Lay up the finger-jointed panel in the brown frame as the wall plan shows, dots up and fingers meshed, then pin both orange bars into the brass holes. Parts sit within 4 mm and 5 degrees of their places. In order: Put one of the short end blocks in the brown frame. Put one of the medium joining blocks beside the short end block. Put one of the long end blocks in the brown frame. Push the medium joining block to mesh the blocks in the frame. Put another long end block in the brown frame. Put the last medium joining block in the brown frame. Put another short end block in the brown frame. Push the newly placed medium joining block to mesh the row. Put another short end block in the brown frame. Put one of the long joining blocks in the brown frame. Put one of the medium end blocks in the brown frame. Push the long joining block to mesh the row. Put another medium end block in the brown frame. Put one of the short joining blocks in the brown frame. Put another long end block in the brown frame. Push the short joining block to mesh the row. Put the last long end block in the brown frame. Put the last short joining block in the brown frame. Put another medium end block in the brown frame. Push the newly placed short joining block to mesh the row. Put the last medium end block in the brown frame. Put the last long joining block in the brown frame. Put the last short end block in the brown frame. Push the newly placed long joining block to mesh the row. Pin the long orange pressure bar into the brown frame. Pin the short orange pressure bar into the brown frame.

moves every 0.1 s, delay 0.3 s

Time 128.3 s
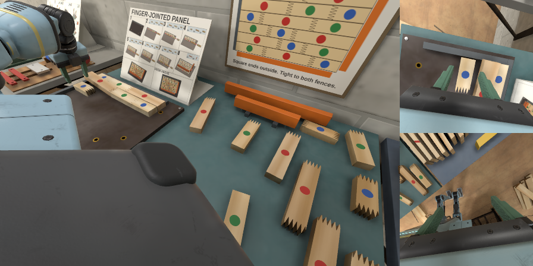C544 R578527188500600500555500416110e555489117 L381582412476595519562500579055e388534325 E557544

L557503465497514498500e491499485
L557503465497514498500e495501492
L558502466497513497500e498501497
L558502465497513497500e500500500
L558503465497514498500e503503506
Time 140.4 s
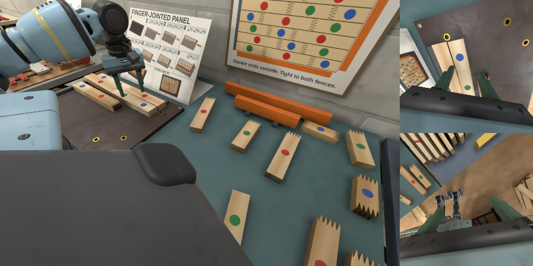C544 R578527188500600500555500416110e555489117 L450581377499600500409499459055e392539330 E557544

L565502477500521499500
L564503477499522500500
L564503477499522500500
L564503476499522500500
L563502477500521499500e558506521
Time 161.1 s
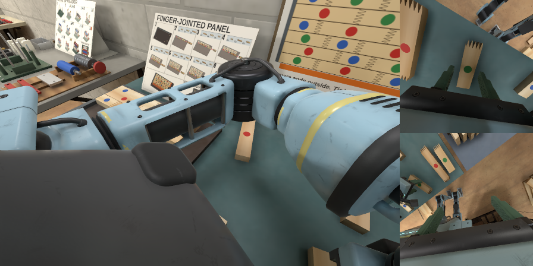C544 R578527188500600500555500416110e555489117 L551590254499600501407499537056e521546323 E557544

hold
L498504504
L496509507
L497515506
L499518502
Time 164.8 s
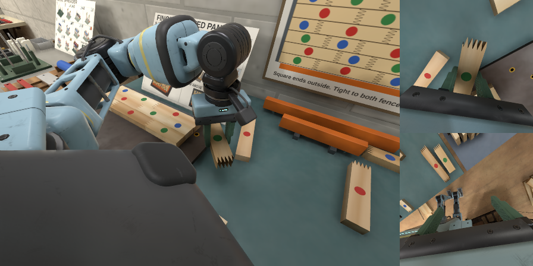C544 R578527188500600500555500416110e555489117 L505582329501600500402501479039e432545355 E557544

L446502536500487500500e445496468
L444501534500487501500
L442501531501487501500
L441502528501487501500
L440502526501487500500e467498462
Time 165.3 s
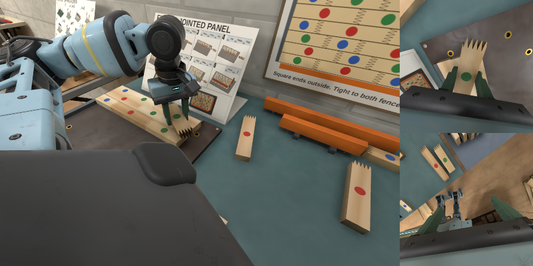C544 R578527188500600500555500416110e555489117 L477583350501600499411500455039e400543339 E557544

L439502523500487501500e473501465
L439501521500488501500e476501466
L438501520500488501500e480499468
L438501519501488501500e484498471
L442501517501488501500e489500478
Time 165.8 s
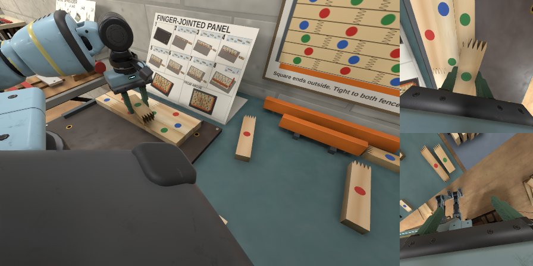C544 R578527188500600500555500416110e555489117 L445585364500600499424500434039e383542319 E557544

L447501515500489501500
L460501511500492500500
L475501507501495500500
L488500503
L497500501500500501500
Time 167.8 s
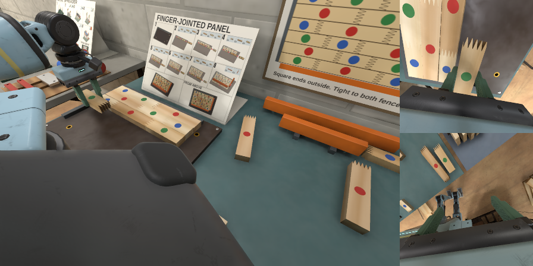C544 R578527188500600500555500416110e555489117 L411588373500600500442500418039e376542306 E557544

L496510501
L497504501
hold
hold
L500501500500500501519
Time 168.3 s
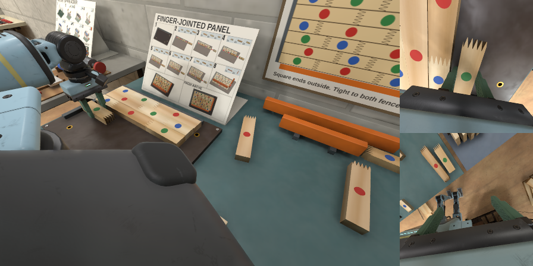C544 R578527188500600500555500416110e555489117 L411597372500600500443500418039e376545305 E557544

hold
hold
hold
L500498501
L500491500
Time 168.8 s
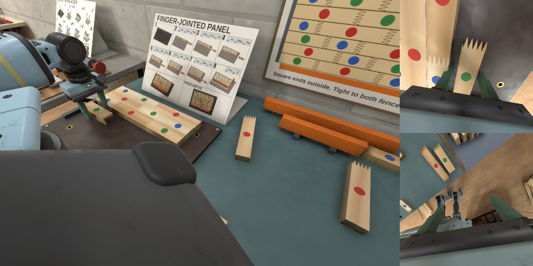C544 R578527188500600500555500416110e555489117 L411597372500600499443499418058e376544305 E557544

L500482499
L502471498501500499500
L507465497500500499485
L519469494e504487507
L533479492500501500500e505486509
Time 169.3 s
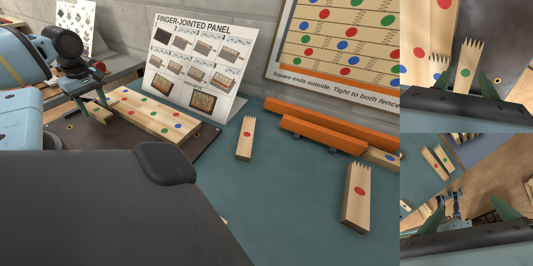C544 R578527188500600500555500416110e555489117 L411590372500600500443500418058e376543304 E557544

L548490488
L559497485
L564500484499501499500
L566500484
L565500485500501499500e527505541
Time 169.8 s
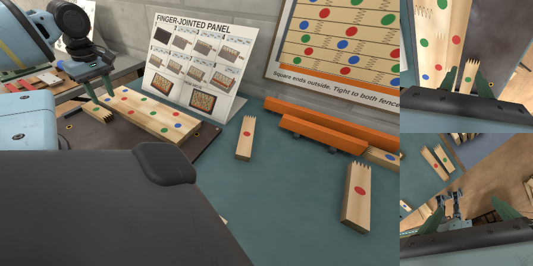C544 R578527188500600500555500416110e555489117 L431579366499600501442500418043e379537312 E557544

L566500486500501499500e532508544
L567500487e541509547
L566501488499501499500
L566501489
L567500491500501500500
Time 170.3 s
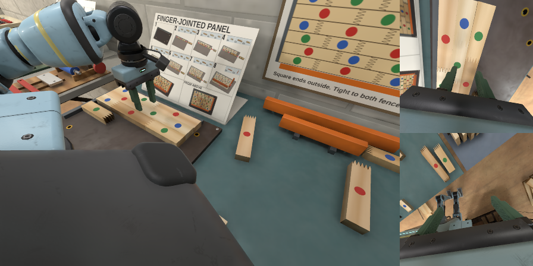C544 R578527188500600500555500416110e555489117 L466579359500600501441500419043e395539334 E557544

L567500492500501500500
L566500494e565512527
L566500495500501499500e568507520
L566500497e568506514
L566501499500501500500e568507507
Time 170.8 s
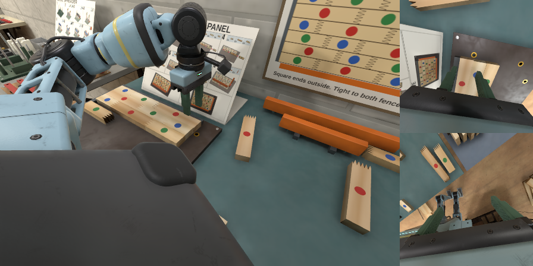C544 R578527188500600500555500416110e555489117 L501579355500600500439500420043e428547354 E557544

L565500500500502500500e566500501
L566501501e561490496
L566501503e559486492
L566499505501501499500e561488486
L564500506e561494480
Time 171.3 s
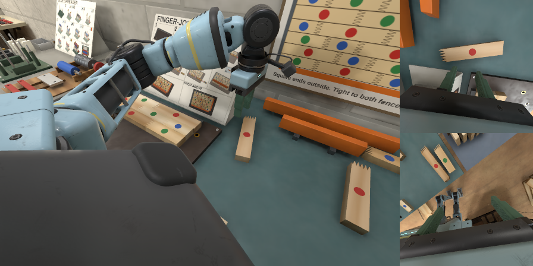C544 R578528188500600500555500416110e555489117 L537579354499600499438499422043e465548357 E557544

L560500506501501499500e557491476
L553502506
L541500505501501499500
L528499504
L515501504
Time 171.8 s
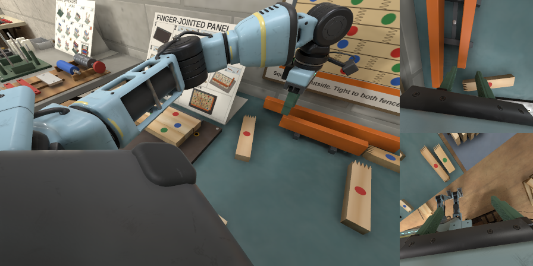C544 R578526188500600500555500416110e554489117 L570578356499600499437499423043e497541346 E557544

hold
hold
hold
hold
B501498500
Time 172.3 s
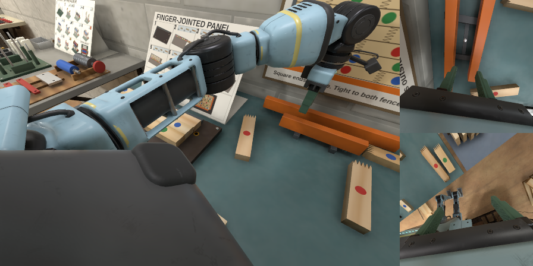C544 R578526188500600500555500416110e555489117 L578577358500600500436500423043e505540340 E557544

B502494500
B504489500
B506484500
B508480500
B510477500
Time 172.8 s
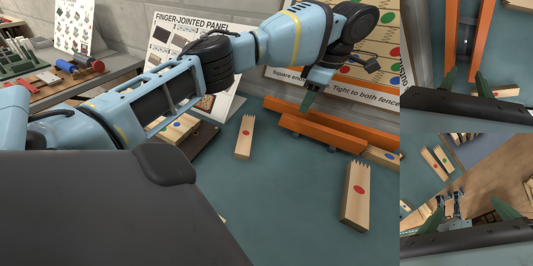C544 R578526188500600500554500416110e555489117 L578578358500600500436500423043e506540340 E557544

B511473500
B512469500
B513467500
B514465499
B515464499
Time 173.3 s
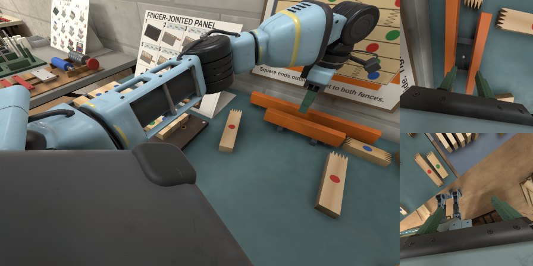C544 R578526188500600500555500416110e555489117 L578578358500600500436500423043e505540340 E557544

B515463500
B515463500
B514463500
B514464500
B514466500
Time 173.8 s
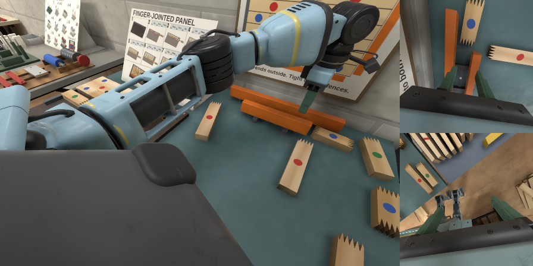C544 R578526188500600500555500416110e554489117 L578578358500600500436500423043e505540340 E557544

B513468500
B512471500
B510474500
B509477500
B507481500
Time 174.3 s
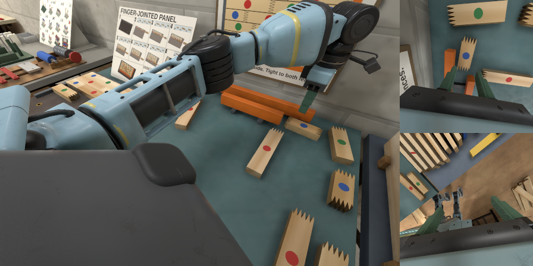C544 R578526188500600500555500416110e554489117 L578578358500600500436500423043e505540340 E557544

B505486500
B504491500
hold
hold
hold
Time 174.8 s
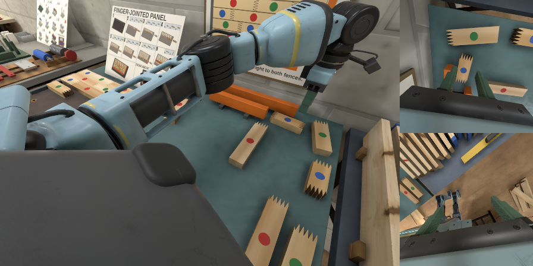C544 R578526188500600500555500416110e554489117 L578577358500600500436500423043e505540340 E557544

hold
hold
hold
hold
hold
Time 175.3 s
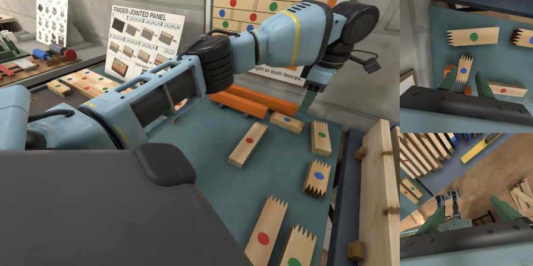C544 R578526188500600500555500416110e555489117 L578577358500600500436500423043e505540340 E557544

L500507500
L500514500
L499521501
L499524502
L499522502
L500515501
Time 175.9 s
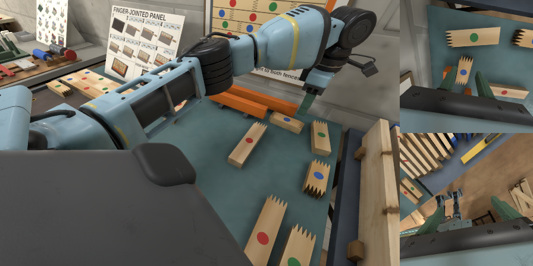C544 R578526188500600500555500416110e555489117 L578581358500600500436500423043e505543341 E557544

L500507500
hold
L500500500
hold
hold
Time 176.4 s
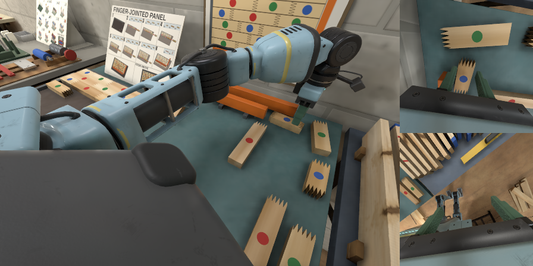C544 R578526188500600500555500416110e555489117 L578590358500600500436500423043e504546341 E557544

L500508501500500500509
L500516501500499500500
L500519501
L501517500
L500510500
hold
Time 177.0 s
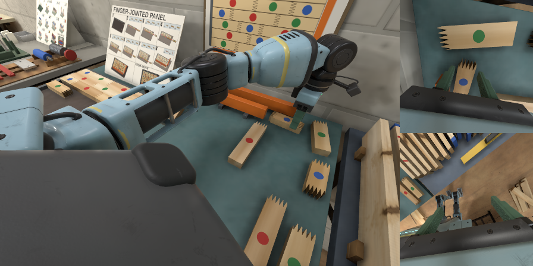C544 R578526188500600500555500416110e555489117 L578595359500600500437500422052e504549341 E557544

hold
L500500500500500500480
hold
hold
hold
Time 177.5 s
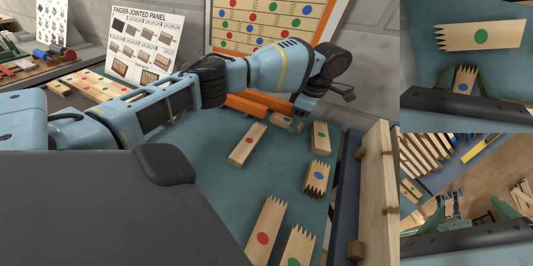C544 R578526188500600500555500416110e555489117 L578598359500600500437500422044e504550341 E557544

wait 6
L500490500
L499477501
L496464501
L490458502e494478505
L477464504e481483514
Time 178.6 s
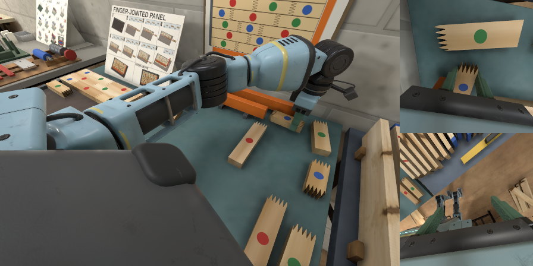C544 R578526188500600500555500416110e554489117 L578593359500600500437500422039e504548341 E557544

L463476507e465493522
L449491509e450502527
L441498511499499500500e441503527
L436502511
L436502510499499501500
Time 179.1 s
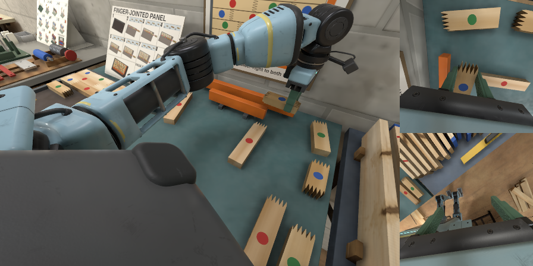C544 R578527188500600500555500416110e555489117 L563579361501600501437501423039e489543350 E557544

L436501511
L436503511
L436502511499499501500
L436502511
L436502511
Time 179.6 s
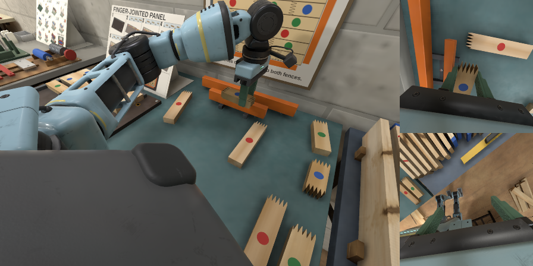C544 R578526188500600500555500416110e554489117 L528579367501600500438501422039e455545358 E557544

L435502512500499500500
L436501511
L436502511
L436502511
L436501511500499501500
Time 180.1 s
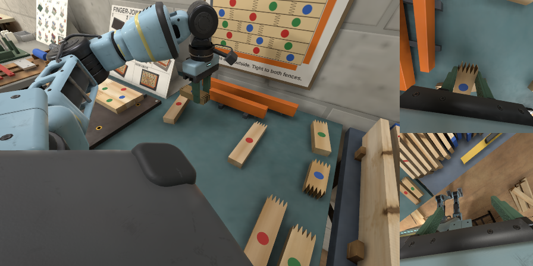C544 R578526188500600500555500416110e555489117 L494580372501600500439500421039e423545352 E557544

L436501511e456497470
L436501511e460499468
L437502511e466499469
L436502511500499501500e470497469
L436501511e474498470
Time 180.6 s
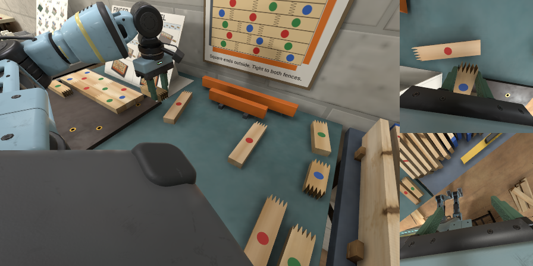C544 R578526188500600500555500416110e555489117 L460581378501600500440500420039e398543337 E557544

L436501511e478500472
L436501511500499501500e482499475
L437501510e486499479
L437502510e489501483
L437502510501499501500
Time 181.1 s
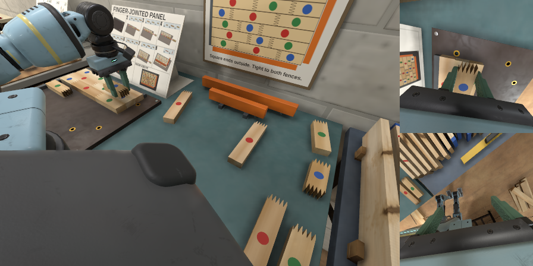C544 R578526188500600500555500416110e554489117 L425582383501600500441500419039e384542321 E557544

L441501510
L447501508
L461501506500500501500
L474501504
L488500503
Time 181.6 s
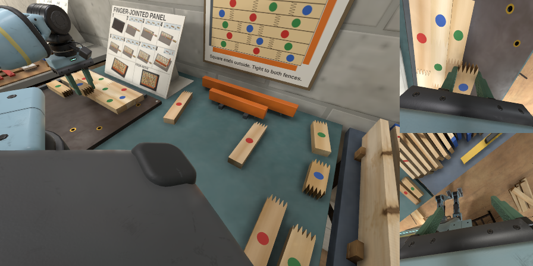C544 R578526188500600500555500416110e555489117 L393584389501600500442500419039e380542315 E557544

hold
hold
hold
hold
L501511499500499500500
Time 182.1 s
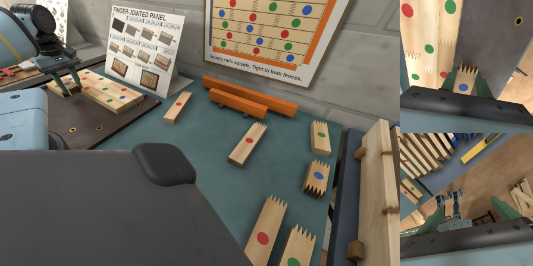C544 R578526188500600500555500416110e555489117 L386584390500600500442500419039e380541315 E557544

L502521498
L500525498e498510498
L498523501e499510498
L493516505
L490507507
L491502507
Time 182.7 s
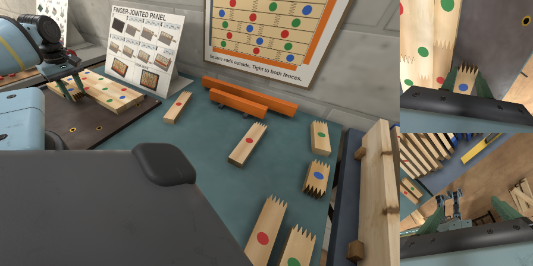C544 R578526188500600500555500416110e555489117 L387592389500600500443500418039e380544314 E557544

L493501505
L496501502500500501500
hold
hold
L499501500500500500500
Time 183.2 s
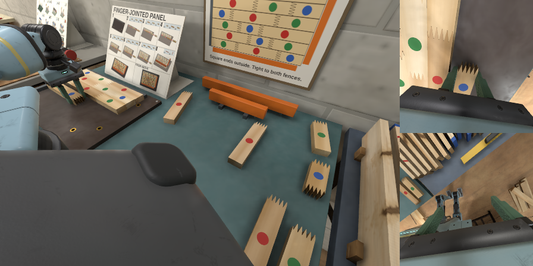C544 R578527188500600500555500416110e555489117 L383596392501600500443500418039e381545316 E557544

hold
hold
hold
L500500500
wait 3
L500500500500500500519
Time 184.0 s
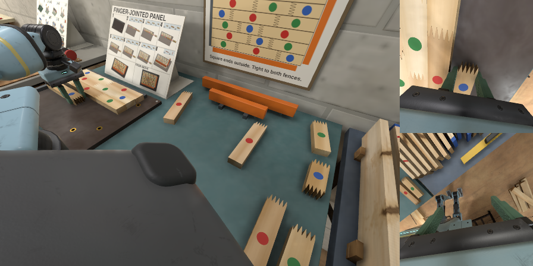C544 R578526188500600500555500416110e555489117 L383596392501600500443500418039e381545316 E557544

hold
hold
hold
hold
L499496501
L497488500
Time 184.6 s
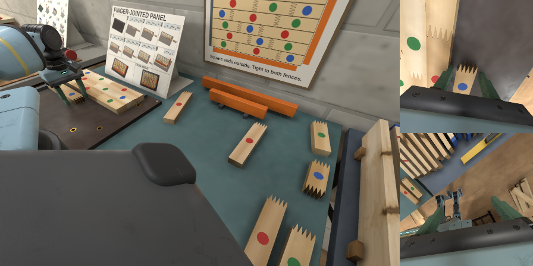C544 R578526188500600500555500416110e555489117 L383596392501600500443500418058e381545316 E557544

L501477500500501500500
L506467499500503501497
L519467498500507500500
L534476498500512500500
L548488498500517500500e503489503
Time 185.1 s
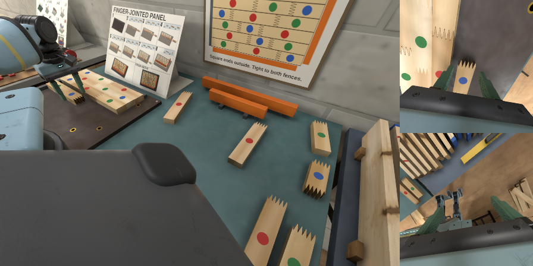C544 R578526188500600500555500416110e555489117 L383587392500600500441500419058e381542316 E557544

L556498497499521500500
L561503495499522500500
L563503496500523499500
L564503496500523499500
L564503495499523499500
